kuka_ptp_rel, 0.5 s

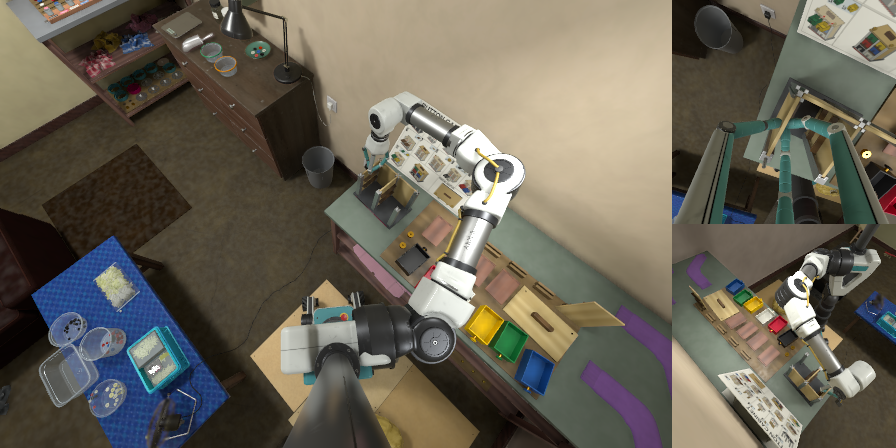R joints -66 143 57 74 -69 76 -2, 644 -214 159, 2 1 -100, -85 -53 -2, 1, tips 0 -10 199, 6 4 198, -2 4 199. Torso joints 331. Base. Camera 87 -24 1033, 36 -2 -93, -9 -100 -1

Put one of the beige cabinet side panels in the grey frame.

PTP_REL {A1 -0.17, A2 0.08, A3 -0.22, A4 -0.07, A5 0.05, A6 -0.32, A7 -0.05}
GRIP(0.0)
SET_thumb({thumb_x 0.0, thumb_y -19.3, thumb_z 7.0})
SET_index({index_x 20.8, index_y 12.5, index_z 10.5})
SET_middle({middle_x -21.4, middle_y 15.1, middle_z 12.4})
